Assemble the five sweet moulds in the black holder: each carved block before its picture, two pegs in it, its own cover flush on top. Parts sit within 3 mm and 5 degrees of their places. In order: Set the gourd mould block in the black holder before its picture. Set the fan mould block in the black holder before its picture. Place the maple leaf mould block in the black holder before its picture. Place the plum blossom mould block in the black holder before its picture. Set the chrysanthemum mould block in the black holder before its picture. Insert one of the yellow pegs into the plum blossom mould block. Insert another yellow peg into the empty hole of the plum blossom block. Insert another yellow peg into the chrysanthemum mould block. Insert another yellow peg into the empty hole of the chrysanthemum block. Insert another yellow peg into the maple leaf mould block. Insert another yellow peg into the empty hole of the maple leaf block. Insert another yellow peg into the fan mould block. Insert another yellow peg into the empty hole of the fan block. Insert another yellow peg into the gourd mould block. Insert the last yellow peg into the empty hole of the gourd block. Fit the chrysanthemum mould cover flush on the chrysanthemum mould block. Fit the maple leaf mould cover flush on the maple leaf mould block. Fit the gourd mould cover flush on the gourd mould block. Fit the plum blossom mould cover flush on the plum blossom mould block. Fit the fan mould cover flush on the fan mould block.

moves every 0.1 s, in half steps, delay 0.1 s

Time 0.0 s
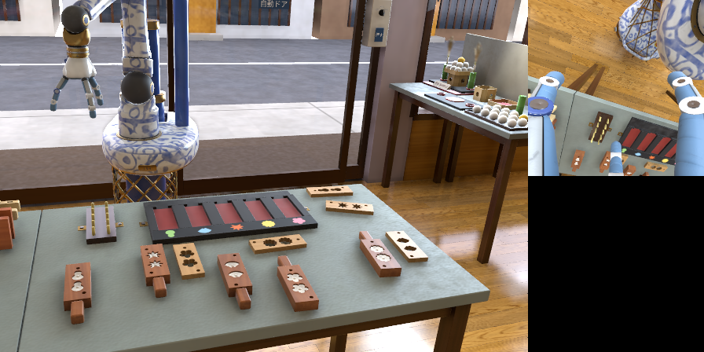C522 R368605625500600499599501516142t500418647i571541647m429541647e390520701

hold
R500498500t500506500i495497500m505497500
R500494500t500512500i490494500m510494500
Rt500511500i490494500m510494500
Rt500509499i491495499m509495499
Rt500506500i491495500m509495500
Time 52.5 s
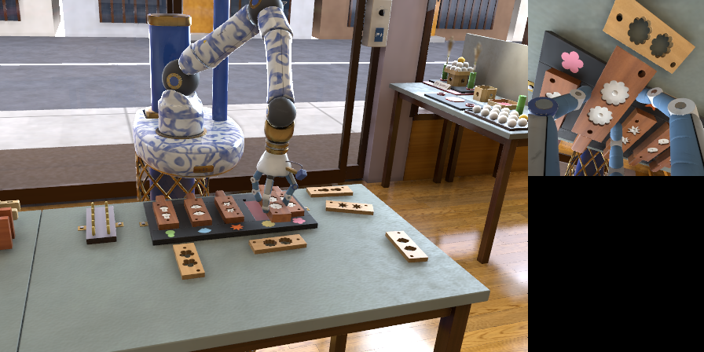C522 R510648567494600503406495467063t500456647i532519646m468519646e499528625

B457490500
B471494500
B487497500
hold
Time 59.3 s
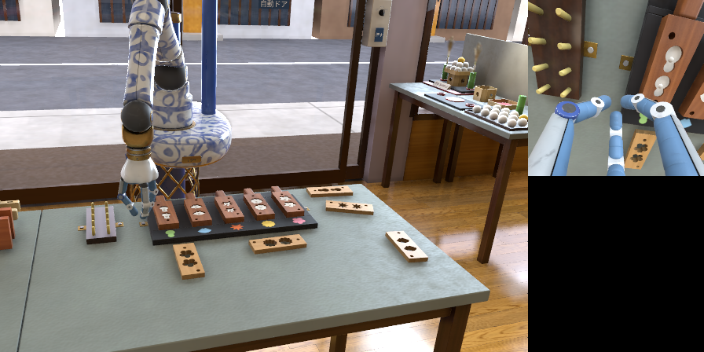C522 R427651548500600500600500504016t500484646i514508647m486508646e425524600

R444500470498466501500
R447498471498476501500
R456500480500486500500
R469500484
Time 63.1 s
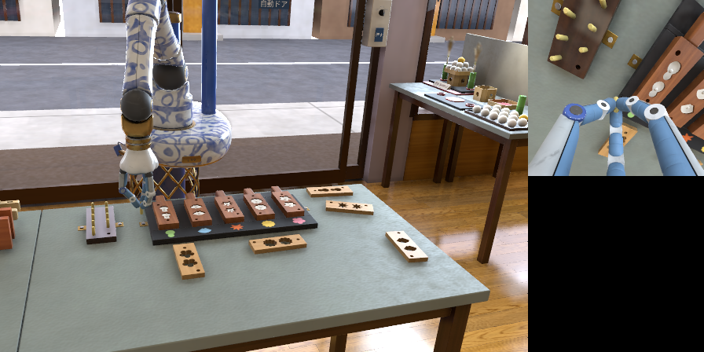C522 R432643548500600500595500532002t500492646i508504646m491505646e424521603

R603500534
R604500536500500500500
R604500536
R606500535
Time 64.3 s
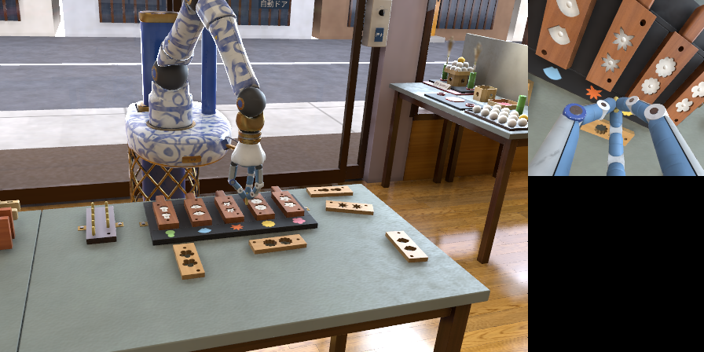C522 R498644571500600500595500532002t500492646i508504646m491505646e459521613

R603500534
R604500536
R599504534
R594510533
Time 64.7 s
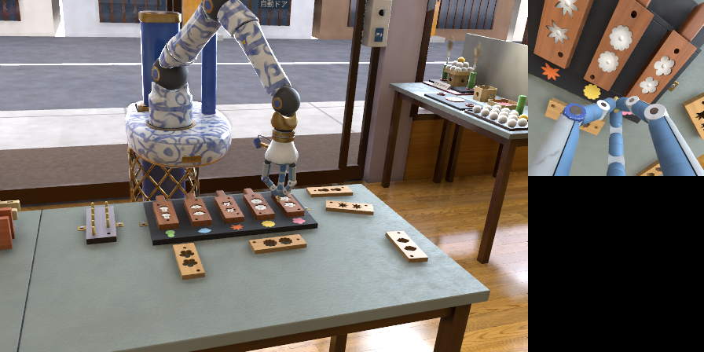C522 R520644579500600500595500532002t500492646i508504646m491505646e470526616

R571518524
R538520512
R513518504
R503512501
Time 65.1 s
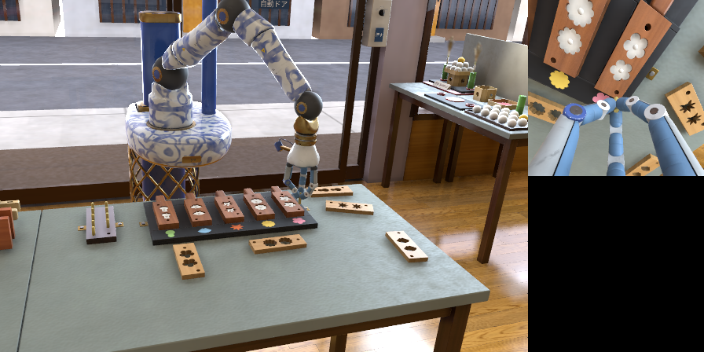C522 R532647583500600500595500532002t500492646i508504646m491505646e479532617

hold
hold
hold
hold
R496506502
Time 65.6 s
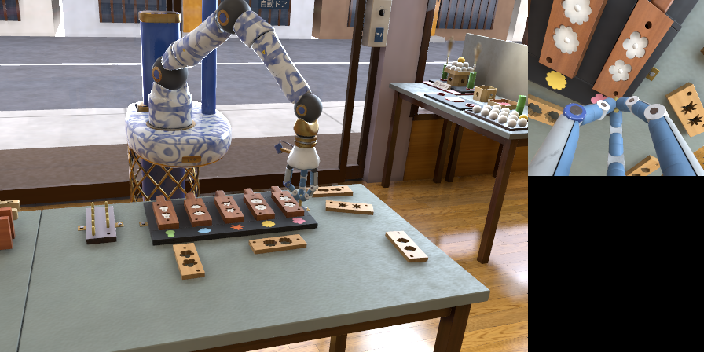C522 R532648583500600500595500532002t500492646i508504646m491505646e479533617

R495512503
R496512502501500502500
R498508501
R500506500
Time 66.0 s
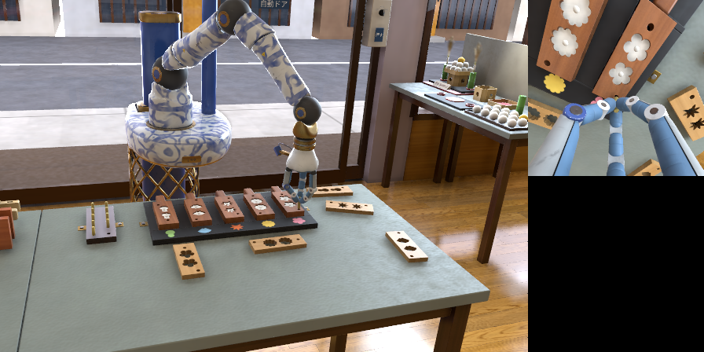C522 R532650583500600500595500532002t500492646i508504646m491505646e480534617

R500508500
R500510500
R500510500
R500510500i483492489
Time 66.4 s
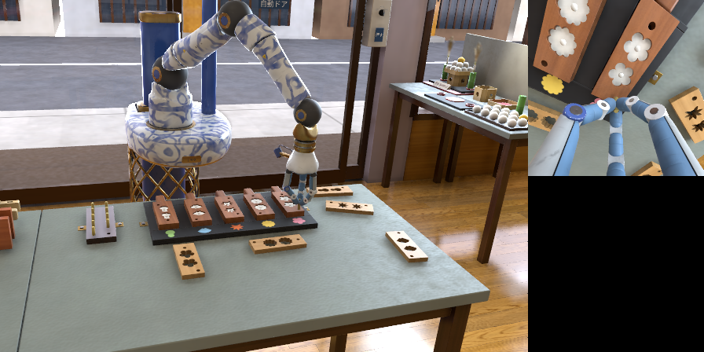C522 R532652583500600500595500532002t500492646i508504646m491505646e480535616

hold
hold
hold
R498502501t500507496i491496495m509495495
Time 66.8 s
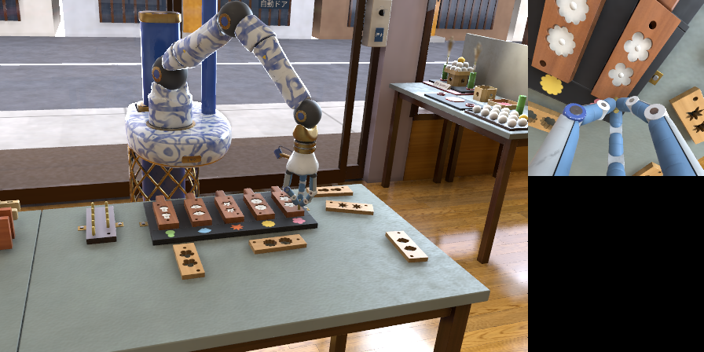C522 R532652583500600500595500532002t500492646i507504646m491505646e481535616

R498500501t500499500i499500500m501500500
Ri501500500m499500500
Rt500498500i501500500m499501500
Ri502501499m499501499
R500500500t500498500
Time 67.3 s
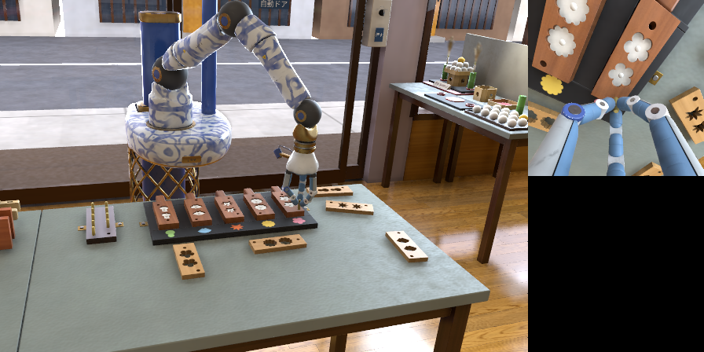C522 R532652583500600500595500532006t500490646i509505646m489506646e480535616

R500492500m499500500
R500482500497500499500m499500500
R498476501
R498478501500500500500t500499500i501501501
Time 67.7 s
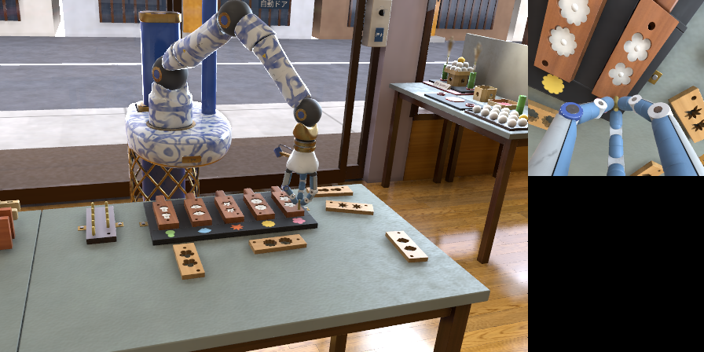C522 R532651583500600500595500532009t500488646i510506645m488507646e480534617

R500486500t500498500i502501501
Rm500500501
Ri501501501
hold
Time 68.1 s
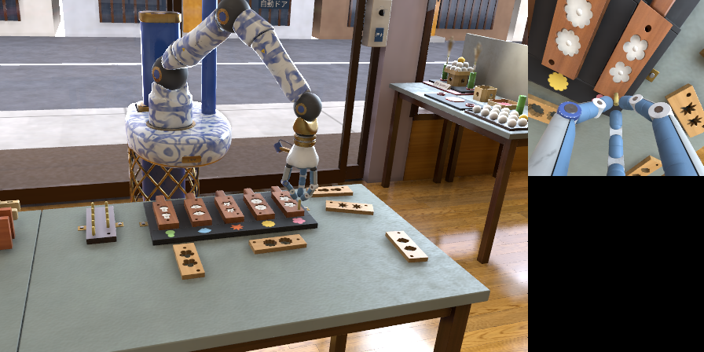C522 R532648583500600500595500532012t500486646i512507646m488507647e479532617

Rt500502500i498499500m502499500
Rt500504501i495498500m505498500
R500498500i495497500m505498500
Rt500504500i495497500m505497500
R500500500t500506500i495497500m505497500
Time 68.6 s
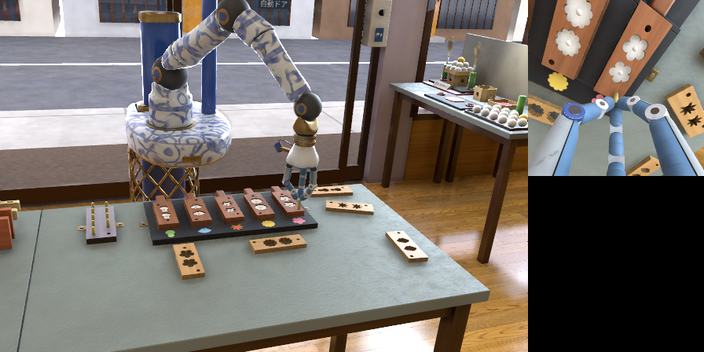C522 R532648583500600500595500532005t500489647i509505647m491505647e479532617

R500502500
R500504500t500501499i497499498m503498498
R500510500t500505497i492496496m508495496
R500518500
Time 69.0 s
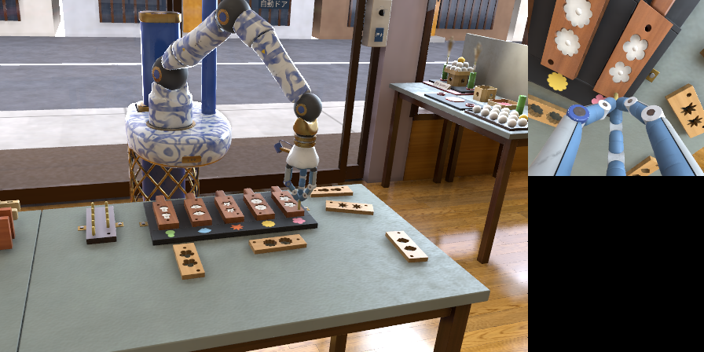C522 R532648583500600500595500532000t500492647i507504647m493504648e479533617

R500524500t500506498
R500528500t500507497i491495495m509496495
R498530501
R498532501m509495495
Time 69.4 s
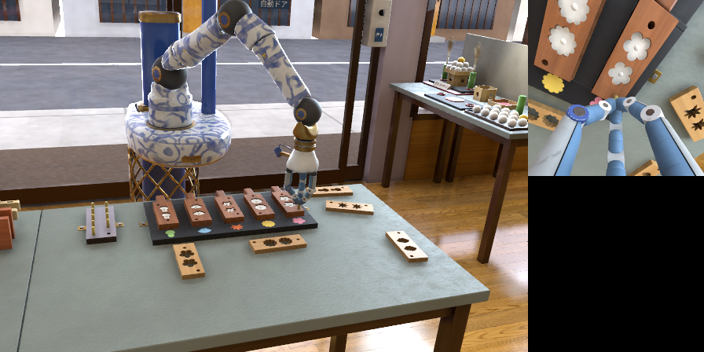C522 R532652583500600500595500532000t500493647i506502647m495503647e480535616

hold
hold
R498514501t500505498i493497497m506496497
R496500502t500502499i498499499m502498499
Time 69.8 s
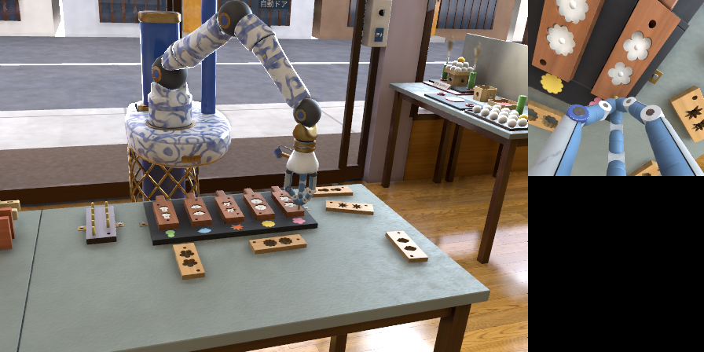C522 R532652583501600499595500532000t500493646i505502646m496503646e481535616

R494490501t500499500i501500500m500501500
R484480499t500499500i501501500m499501500
R455476496t500495499i504503499m495502499
R423478495t500494499i506504499m493503499e458454506
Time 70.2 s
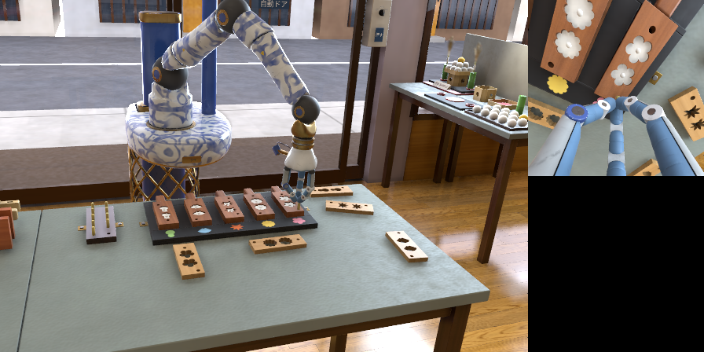C522 R530649583500600500595500532001t500491647i508503647m494505647e479533617

R401486495
R391494494
R386500494
R386500494i500501500
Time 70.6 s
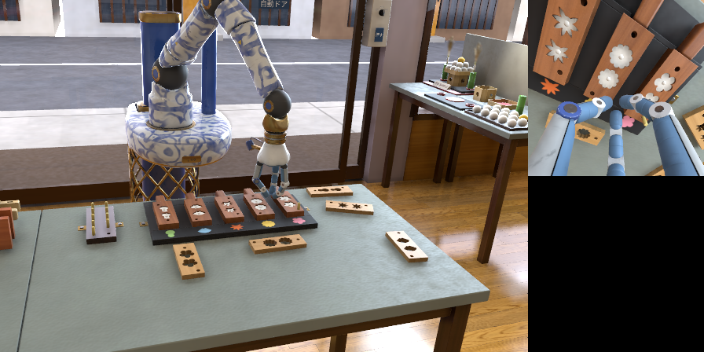C522 R509647582500600499595500532013t500486646i513507646m488507646e469524617

R386500494
R386500494
R389500494
R391500494
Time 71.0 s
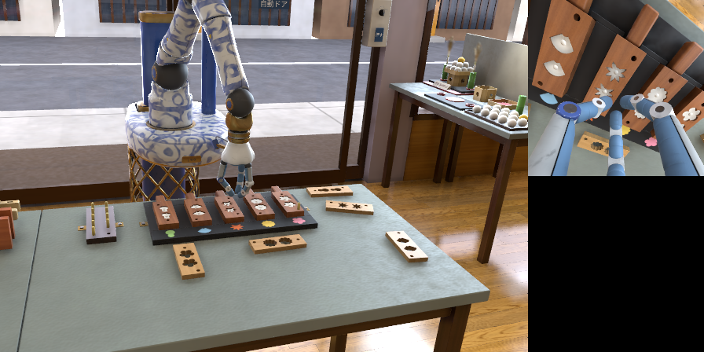C522 R485647580500600499595500532014t500486646i513508646m487507646e456517616

R391500494
R389500494
R389498494
R388500493
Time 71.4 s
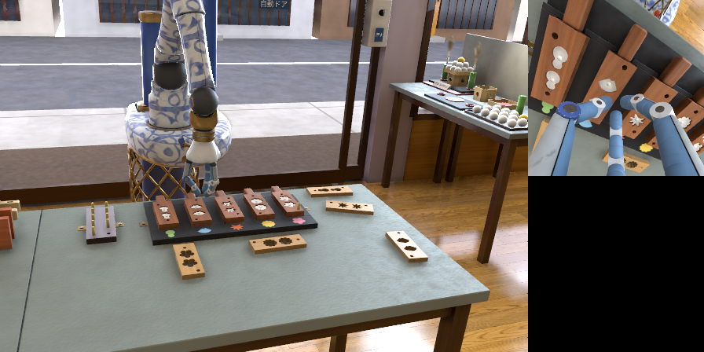C522 R462647579500600500595500532014t500486646i513508646m487507646e443514615

R388500493
R389500494
R389500494500500500500
R388500493
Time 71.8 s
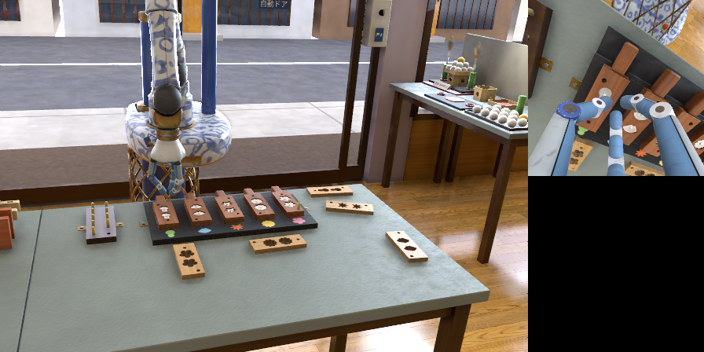C522 R438647577500600499595500532014t500486646i513508646m487507646e430512615

R389500494
R389500494
R388504493e445510499
R394512492e449516493
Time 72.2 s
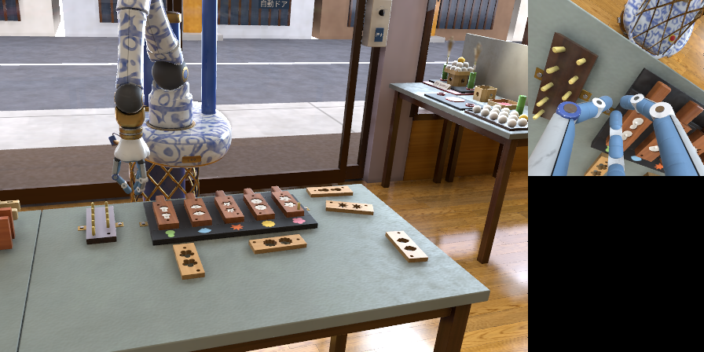C522 R414647576500600499595500532014t500486646i513508646m487507646e416512616

R416530494
R440546497
R470544498
R491532500
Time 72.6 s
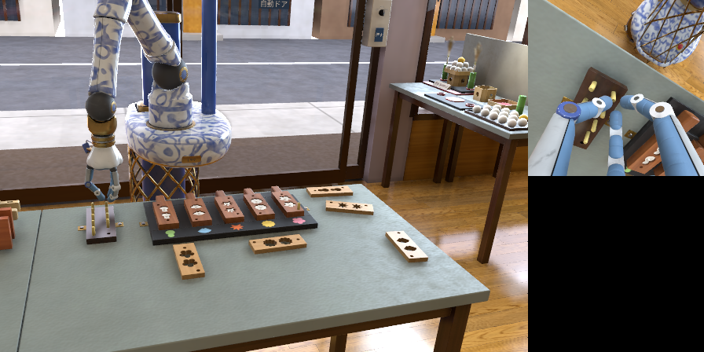C522 R398654575500600500595500532014t500486646i513508646m487507646e405517612

R500518500
R502510499
R500504500500500500500
hold
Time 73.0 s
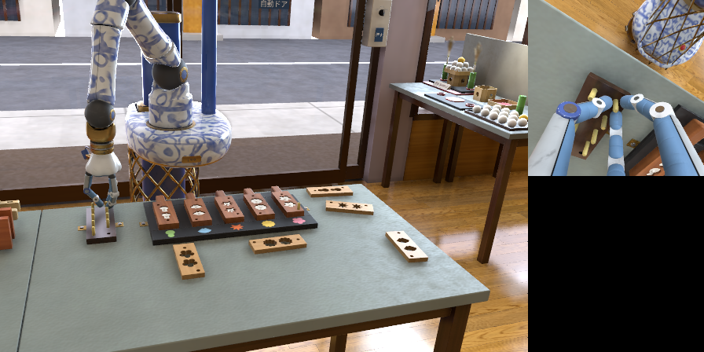C522 R398658574500600500595500532014t500486646i513508646m487507646e404521609

hold
hold
R502498499t500504500i496498500m504498500
R502496499
Rt500504500i496498500
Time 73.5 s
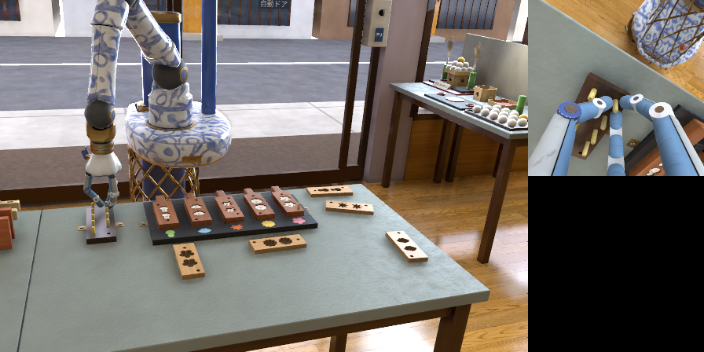C522 R398658575500600500595500532010t500487646i512507647m488507646e404521609

Rt500504500i496497500m504498500
Rt500504500i498498500m504498500
R500498500t500504498i493496496m506496496
R500488500t500509494i486492490m513492491
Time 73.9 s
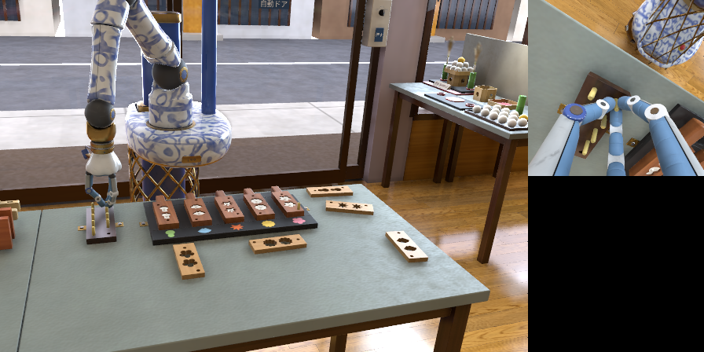C522 R398657574500600500595500532005t500490647i510506648m491505647e404520609

R503474501t500514491i481489486m518489486
R511452503m517491488
R526436507i483491488
R557444515t500513493
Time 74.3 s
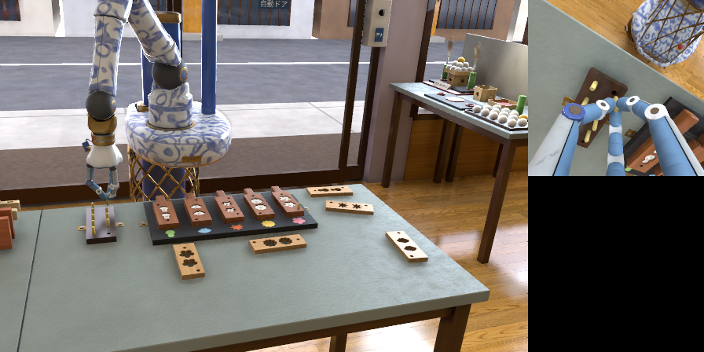C522 R399650575500600499595500532002t500491646i508504646m492504646e406517613

R584462524
R600480527
R602492528
R604498527
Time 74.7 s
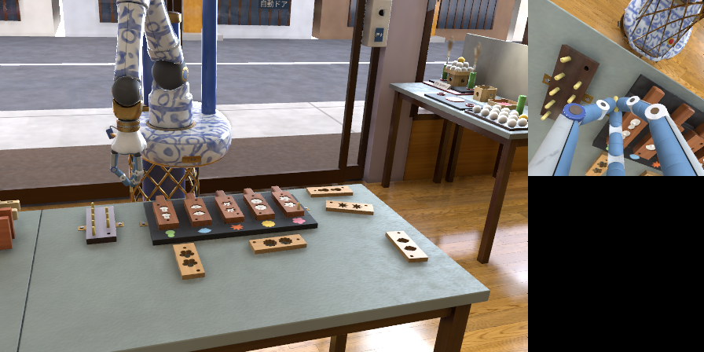C522 R417643580500600499595501532002t500491646i508505646m492504646e416509620

R604500527
R604500527
R604500527
R602500528
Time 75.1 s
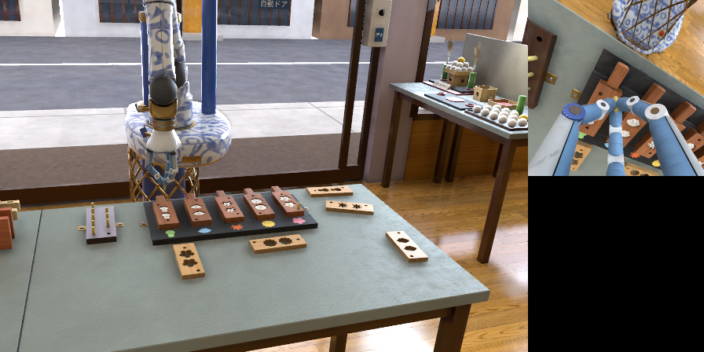C522 R439643586500600499595500532002t500491646i508505646m492504646e427508622

R602500528
R604500527500500500500
R604500527e560506512
R607500528e560508512
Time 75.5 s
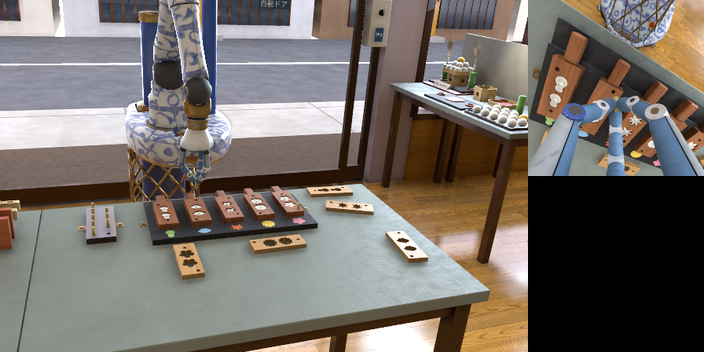C522 R461643592499600499595501532002t500491646i508505646m492504646e439508624

R604500527
R601500526
R604500527
R604500527
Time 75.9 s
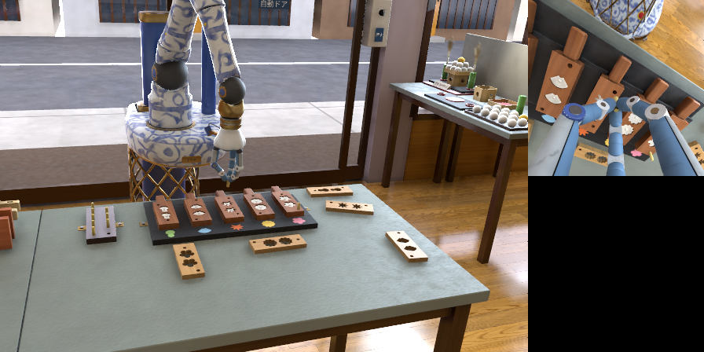C522 R483643598499600500595501532002t500491646i508505646m492504646e451510626

R607500528
R605500529
R604502527
R596510525
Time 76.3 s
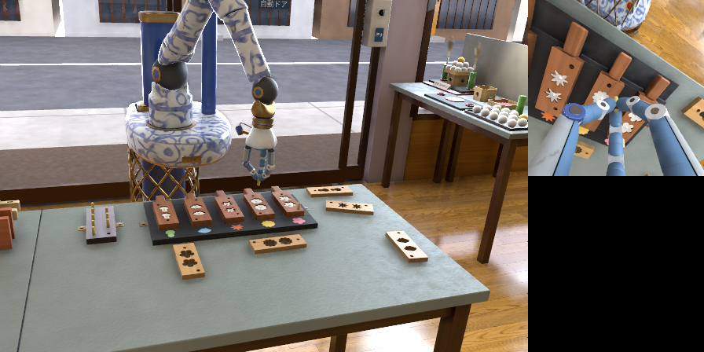C522 R506643604499600500595501532002t500491646i508505646m492504646e463514628

R583518520
R552522514
R523522506
R505516502
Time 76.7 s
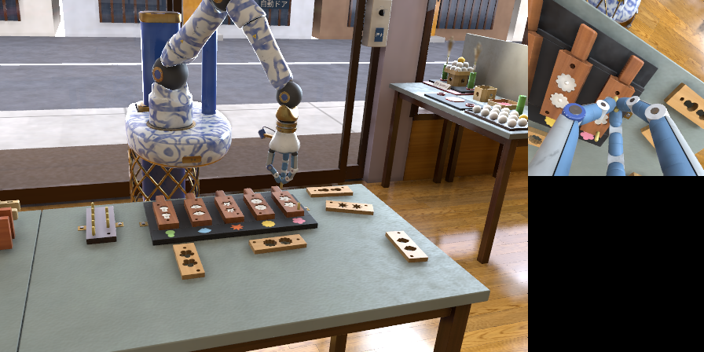C522 R520646608499600500595501532002t500491646i508505646m492504646e473520628

R500508500
hold
R497500499
hold
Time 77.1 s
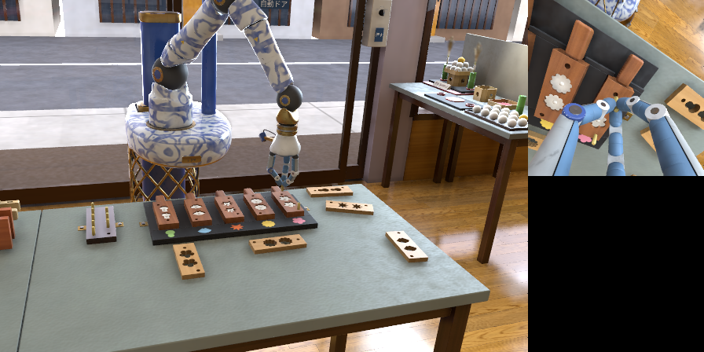C522 R520649608500600500595500532002t500491646i508505646m492504646e474521628

hold
R499506498502500499500
R499512498504500500500
R499512498504500500500t500513492i484491489m517492489
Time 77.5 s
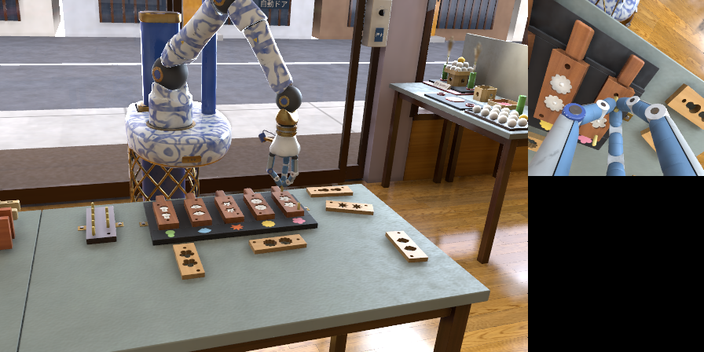C522 R520649608500600501595499532002t500491646i508505646m492504646e474521627

R500508500
R500506500
R500508500
R499510498
